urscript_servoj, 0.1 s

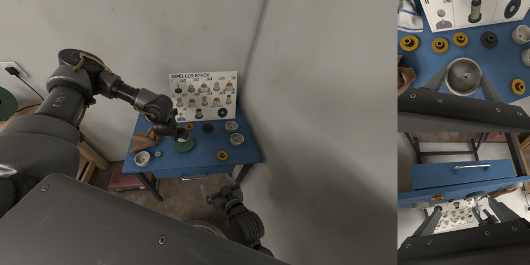R joints -24 -1 -32 130 -5 -49 -13, 346 19 870, 67 57 -47, -65 76 0, 110. L joints 96 37 -123 123 -54 -44 -15, 526 245 902, 54 -3 -84, -5 -100 0, 75. Torso joints 763. Base. Head 18 50. Camera 123 24 1455, 61 20 -77, 31 -95 0
servoj([-0.4242, -0.0101, -0.5601, 2.2749, -0.0862, -0.8597, -0.2211]) # right
rq_move(0) # right
servoj([1.6693, 0.6455, -2.1434, 2.1457, -0.9428, -0.7624, -0.2593]) # left
rq_move(81) # left
set_torso([0.763])
set_base([0.000, 0.000, 0.0000])
set_head([0.3132, 0.8736])

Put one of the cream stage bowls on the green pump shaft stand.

servoj([1.6525, 0.6475, -2.1434, 2.1361, -0.9274, -0.7728, -0.2772]) # left
rq_move(94) # left
set_base([0.000, 0.000, 0.0002])
